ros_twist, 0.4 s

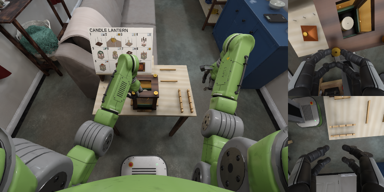R 495 -349 1092, 0 0 -100, 100 -8 0, 32, tips 18 -24 147, 18 24 147, -18 23 146, -18 -23 146. L 482 64 1013, 0 0 -100, -30 -95 0, 19, tips 18 17 146, 18 -18 147, -18 -6 142, -18 7 143. Base. Camera 101 -1 1657, 50 0 -87, 0 -100 0

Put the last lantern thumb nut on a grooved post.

right_twist: {linear: {x: 0.000, y: 0.000, z: 0.000}, angular: {x: 0.00, y: 0.00, z: 0.00}}
right_gripper: {position: 0.032}
right_thumb: {thumb_x: 0.000, thumb_y: 0.000, thumb_z: 0.000}
right_index: {index_x: 0.000, index_y: 0.000, index_z: 0.000}
right_middle: {middle_x: 0.000, middle_y: 0.000, middle_z: 0.000}
right_ring: {ring_x: 0.000, ring_y: 0.000, ring_z: 0.000}
left_twist: {linear: {x: 0.012, y: 0.016, z: 0.002}, angular: {x: 0.00, y: -0.02, z: -1.11}}
left_gripper: {position: 0.004}
left_thumb: {thumb_x: 0.000, thumb_y: 0.000, thumb_z: 0.000}
left_index: {index_x: 0.000, index_y: 0.000, index_z: 0.000}
left_middle: {middle_x: 0.000, middle_y: 0.000, middle_z: 0.000}
left_ring: {ring_x: 0.000, ring_y: 0.000, ring_z: 0.000}
cmd_vel: {linear: {x: 0.000, y: 0.000}, angular: {z: 0.000}}
